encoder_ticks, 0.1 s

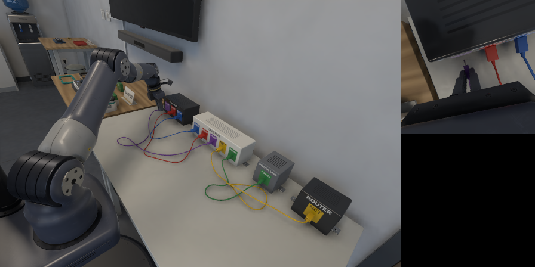R joints -41 65 37 -10 67 44, 600 417 48, 24 0 -97, -1 -100 -1, 10. Torso joints 389. Base. Camera 95 -448 550, 58 60 -55, 76 -65 10
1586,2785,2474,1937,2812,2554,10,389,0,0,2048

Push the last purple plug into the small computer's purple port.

1591,2795,2452,1938,2821,2548,0,389,0,0,2048
